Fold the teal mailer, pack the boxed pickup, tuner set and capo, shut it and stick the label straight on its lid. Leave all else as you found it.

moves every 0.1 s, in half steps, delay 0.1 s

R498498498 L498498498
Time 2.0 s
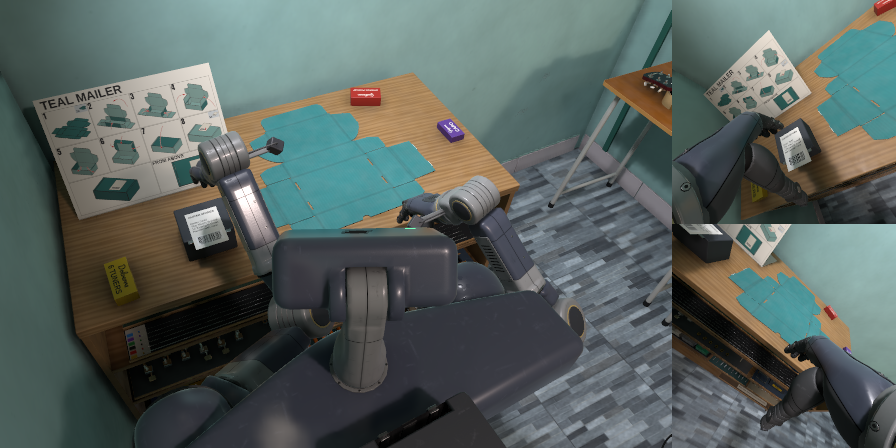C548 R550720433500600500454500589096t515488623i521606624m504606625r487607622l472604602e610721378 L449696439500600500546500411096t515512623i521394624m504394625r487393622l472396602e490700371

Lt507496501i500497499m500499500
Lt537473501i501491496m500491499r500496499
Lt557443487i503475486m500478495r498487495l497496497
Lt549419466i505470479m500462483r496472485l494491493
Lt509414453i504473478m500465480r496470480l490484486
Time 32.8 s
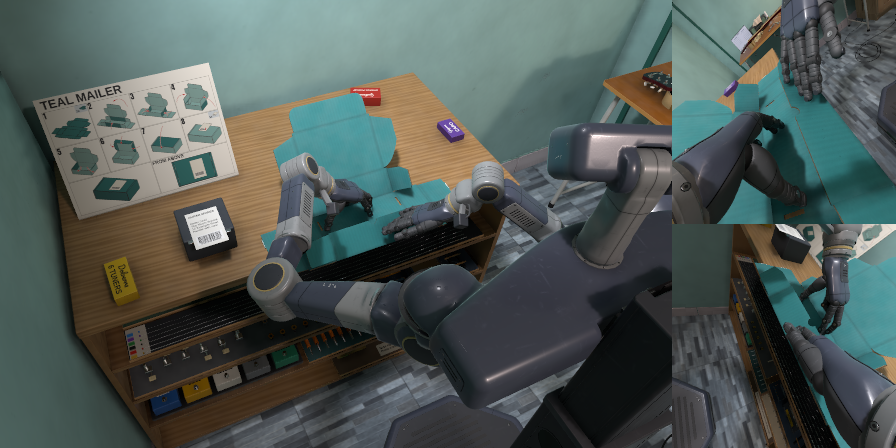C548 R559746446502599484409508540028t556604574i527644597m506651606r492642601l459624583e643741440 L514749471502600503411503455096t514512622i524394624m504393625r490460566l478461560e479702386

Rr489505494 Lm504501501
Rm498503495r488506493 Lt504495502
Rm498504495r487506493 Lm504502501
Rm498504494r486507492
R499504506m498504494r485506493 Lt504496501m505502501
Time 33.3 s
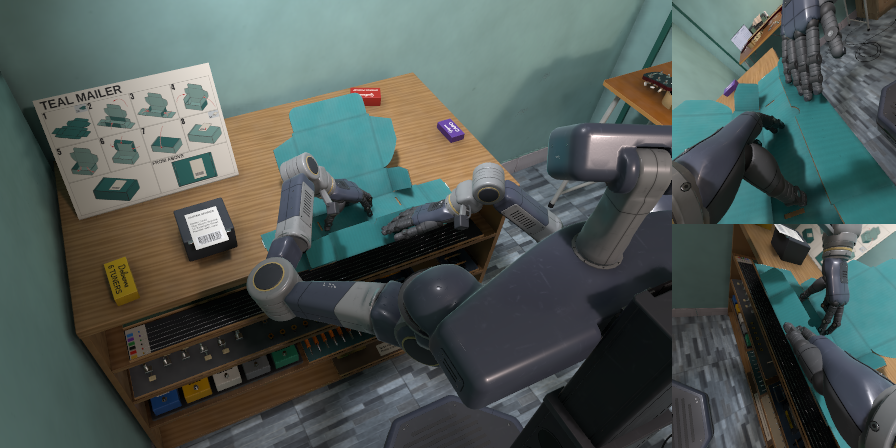C548 R559746446501599485409507540028t556604574i527644597m505651605r491641600l460623585e643741439 L514749471502600502411503454096t514512623i524394624m505392625r490460566l478461560e479702386

R511478477499502496500m499504493r484506492 Lt504497500m505503501
R526462447503498496500m500504493r485505493
R541490423512490500500m501503496r489503495
R548522420518484505500m501501498r491502496e541544425 Lt503496501m503504501
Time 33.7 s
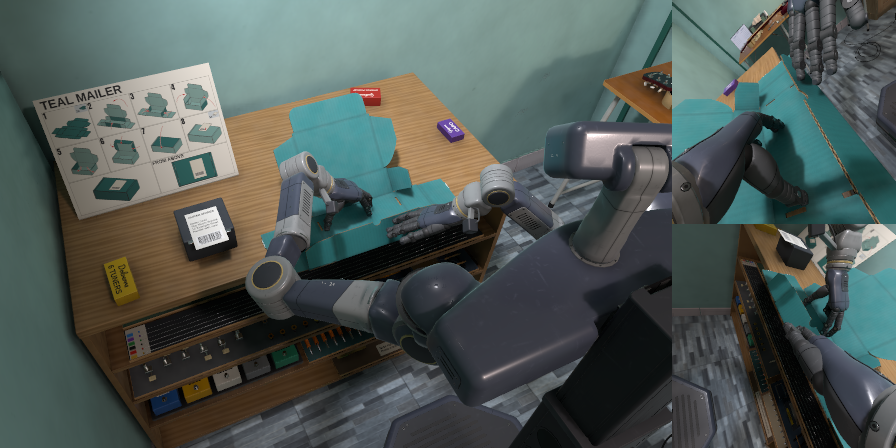C548 R561742440502599486408507539029t556604574i527644597m503653603r477647593l460623585e642741440 L514749472502600502411502455096t516511622i524394624m507392625r490460566l478461560e478702386

R542526447513488506500r502498503e542540419
R531520478508496501500m500501498r508496507e530528434 Lt502496501m503505501
R528518490506498501500r509496506e522522432 Lm503505502
R528518490506498501500r507499501e521520426
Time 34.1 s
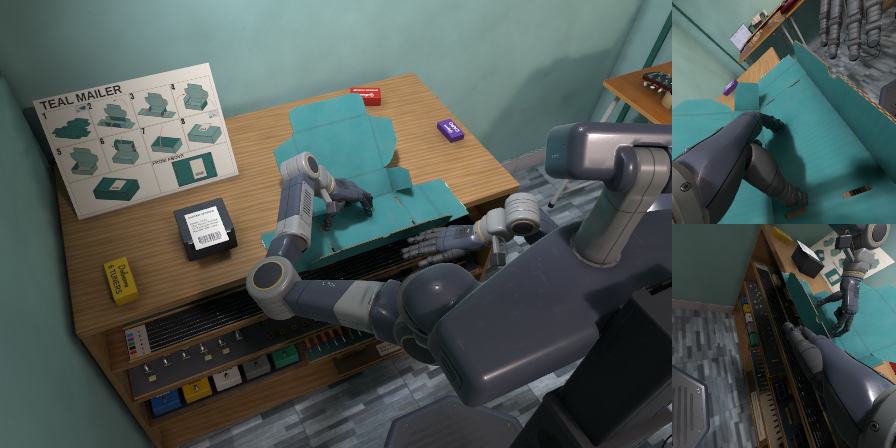C548 R571747429499600498405500532028t556604574i527644597m504651606r477645598l460623585e650749423 L514749472501600502411502455096t516512622i524394624m507392624r490460566l478461560e478702386

R528518490504498501500r504500500e526512435 Lt502495501m502505502
R540508504504502501500r502500500e554492474 L505508491495500503500t501495501m502506502
R560498521504510503500r500503496e593468512 L506492489493498505500
R575496529502514502500r500504495e620448521 L506474487493496505500m502506502
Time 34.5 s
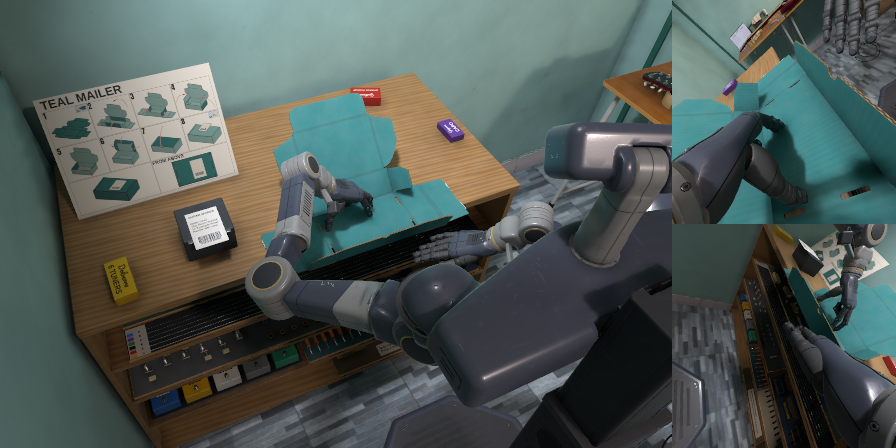C548 R579749429498600502406497533028t556604574i527644597m504650606r482641602l460623585e658751411 L514749471501600501411501454096t517508623i524394624m507393625r490460566l478461560e478702386

R588494533500516502500r500504495e632432497 L509466481490488511500t499502501
R592490534499518504500e620430455 L510468473488478516500t498503500m498498499
R562494521500512502500 L511472469485472520500t498504500m498496499
R523498505 L511474467483470520500
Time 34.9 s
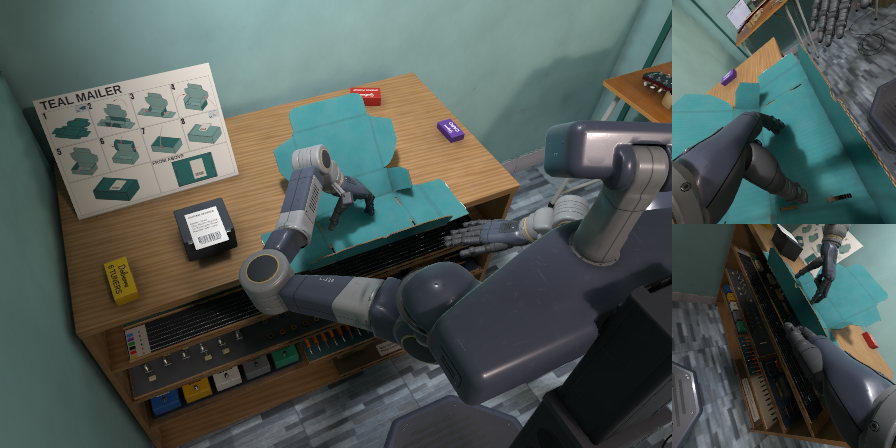C548 R597747437495600502410495544028t556604574i527644597m504650606r483642601l460623585e686738409 L516742466492599492418489444096t516510624i524394624m508397626r490460566l478461560e476695385

L509478469483470518500
R500502502 L508478471483470518500
L513478469483472518500
L514478470485472518500e506450515
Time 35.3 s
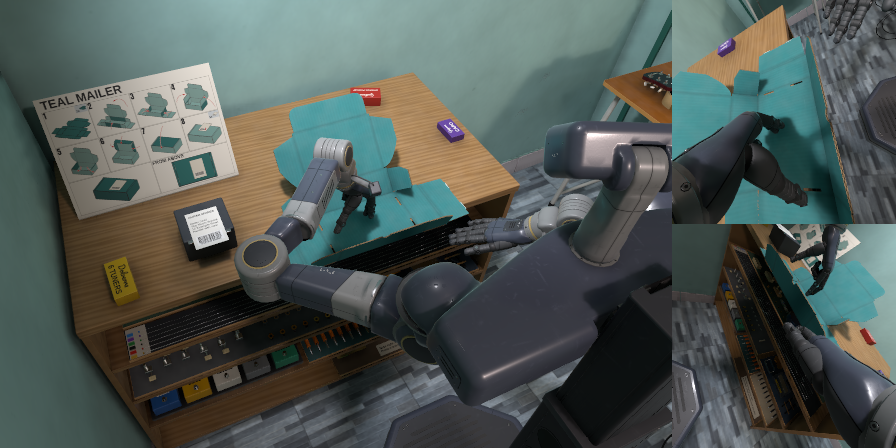C548 R598747437496600502411495544028t556604574i527644597m504650606r483642601l460623585e689736406 L517738460483596478433472431096t515512623i524394624m507394626r490460566l478461560e475685385

L513484478488468514500e506458513
L514490484491466507500e506474511
L514496490495464503500e503482505
L511498492498464502500
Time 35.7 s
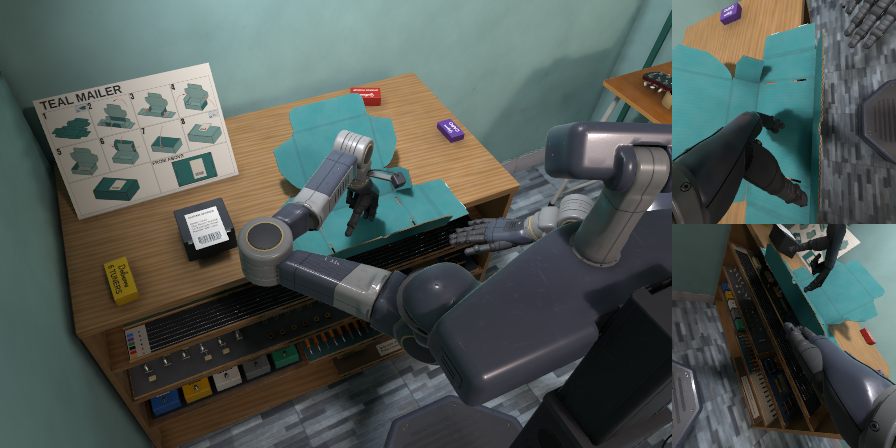C548 R598748437496600502411495545028t556604574i527644597m504650606r483642601l460623585e688736407 L520734454481591464458459419096t515512623i524394624m507394626r490460566l478461560e476677387

L513498494500462500500
L515500494500462500500
L513500494500462500500
L513500494500464500500
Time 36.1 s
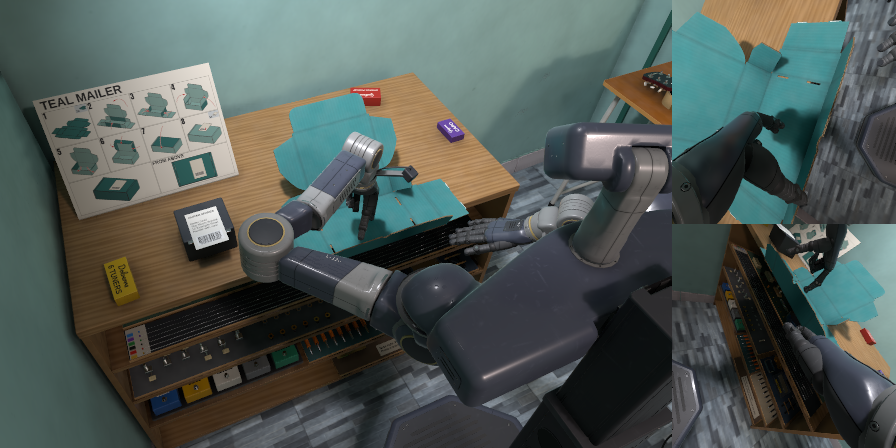C548 R598747437496600502411495544028t556604574i527644597m504650606r483642601l460623585e688737407 L524734453492591459483459411096t515512623i524394624m507394626r490460566l478461560e476675388

L508500497500478500500
L504500499500492500500
hold
hold
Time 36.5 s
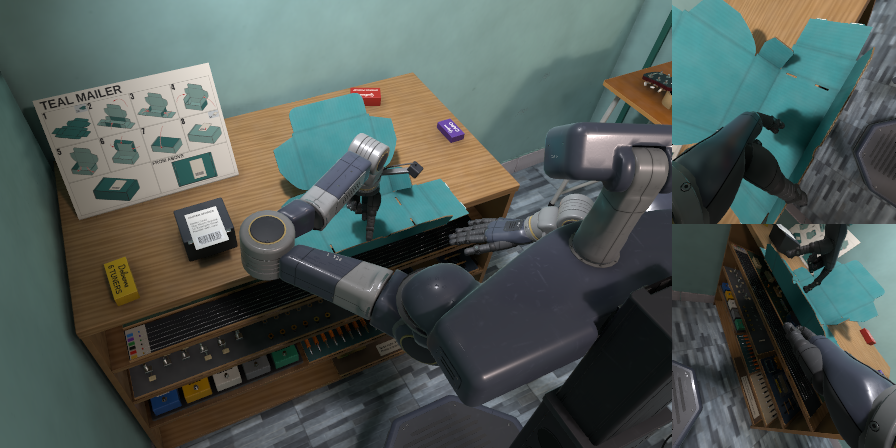C548 R598748437496600502411495545028t556604574i527644597m504650606r483642601l460623585e688737407 L525734453498591459496459409096t515512623i524394624m507394626r490460566l478461560e476674388

hold
hold
R501498496
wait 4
L505502497500484500500e502492502
L509508495500470500500
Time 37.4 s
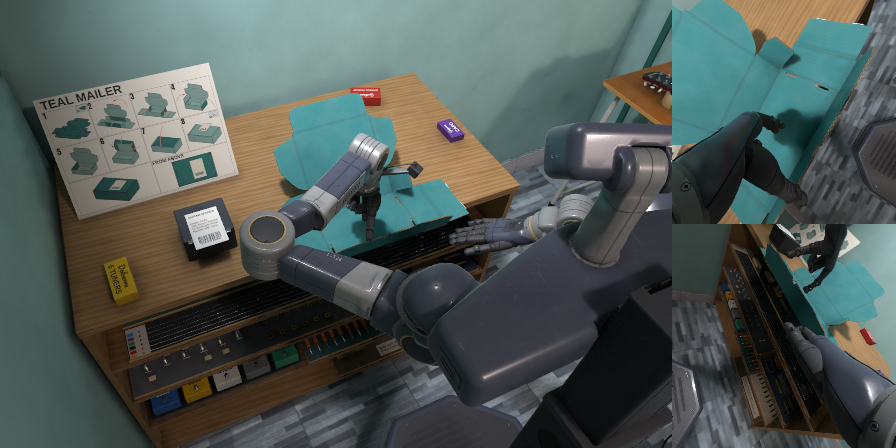C548 R598747437496600502411495545028t556604574i527644597m504650606r483642601l460623585e688737407 L525734453498591459496459409096t515512623i524394624m507394626r490460566l478461560e476674388

L509524495500476500500
L507542495500488500500
L505542497502498500500
L500532498502506500500e498514500
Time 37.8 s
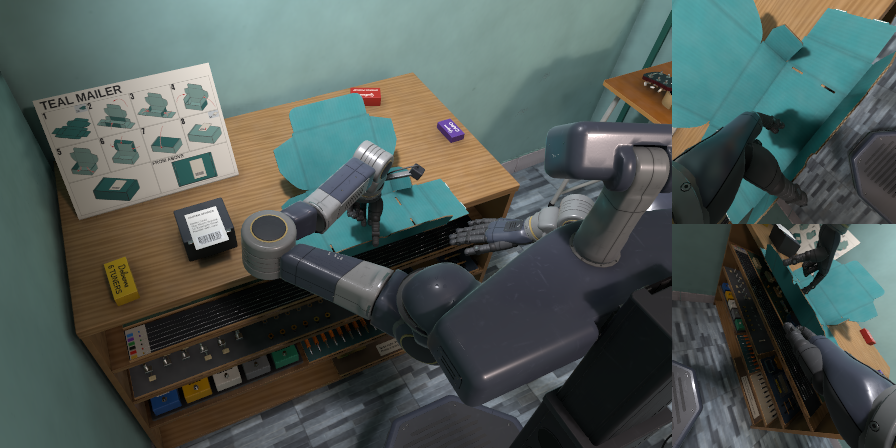C548 R598747437496600502411495545028t556604574i527644597m504650606r483642601l460623585e688736407 L527740452505591459511458410096t515512623i524394624m507394626r490460566l478461560e477675389

Re500500498 L492516499500520500500e498506498
L486512496498532500500m500497500e497506493
L484510498498538500500m500495500
L482508497496540499500m500493500
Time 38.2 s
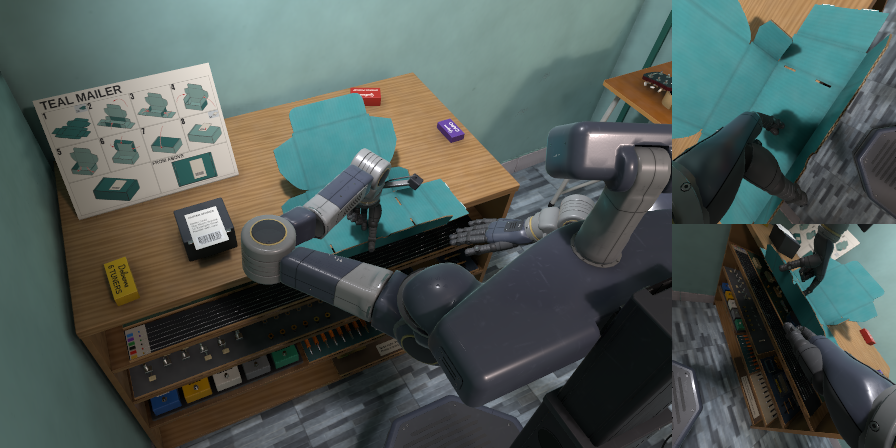C548 R598747437496600502411495545028t556604574i527644597m504650606r483642601l460623585e688737407 L526743453500592460502460408096t515512623i524394624m506398625r490460566l478461560e476677388

L482508499496538499500m500491500
L484508500496536499500m500490499
L488508498496522499500m500488499
Lm500487499
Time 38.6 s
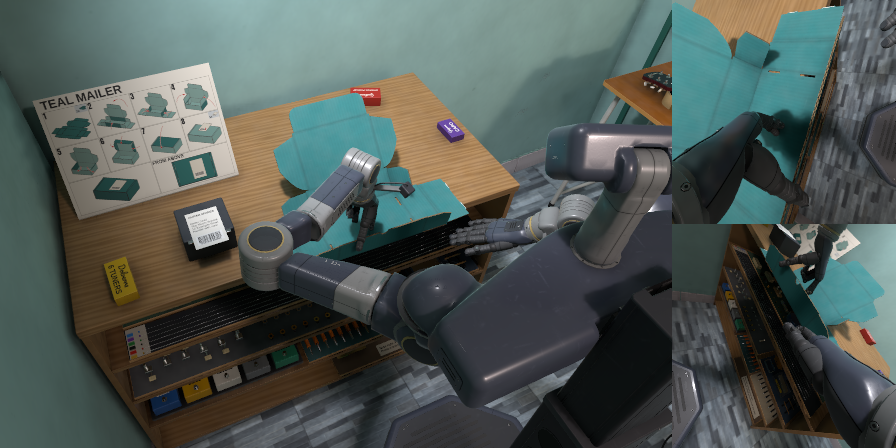C548 R598747437496600502411495544028t556604574i527644597m504650606r483642601l460623585e688737407 L523743453488592462473460412096t516513623i524394624m506400626r490460566l478461560e475679387

L494508497496502501500m500485498
Lt498498500m499484498
Lm499483498
Lt497498500m499482497
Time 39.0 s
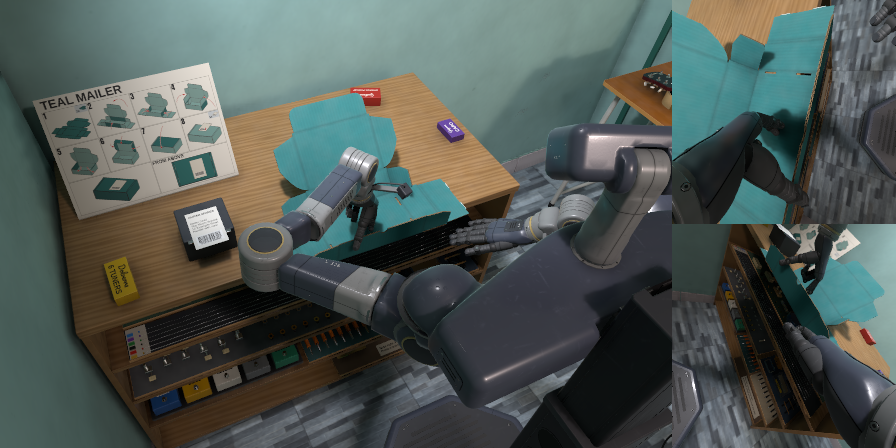C548 R598747437496600502411495544028t556604574i527644597m504650606r483642601l460623585e688737407 L522743453486592462470460414096t516513623i524394624m507399626r490460566l478461560e475679387

R498500500 Lm499481497
Lm499481497
Lm498480497
R500500502 Lm498479496
Lt499499500m498478496
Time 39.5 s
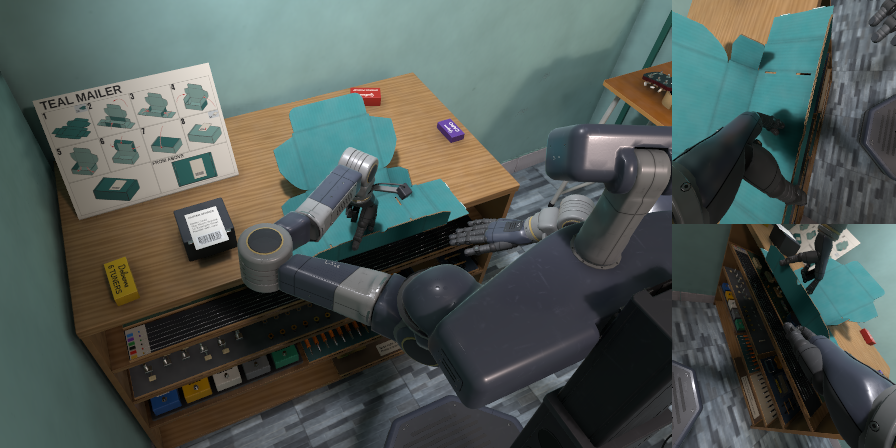C548 R598747437496600502411495544028t556604574i527644597m504650606r483642601l460623585e688737407 L522743453486592463470460413096t515511623i524394624m507398626r490460566l478461560e475679386

Lt500498500m499478495
Lt501497500
Lm498477494
hold
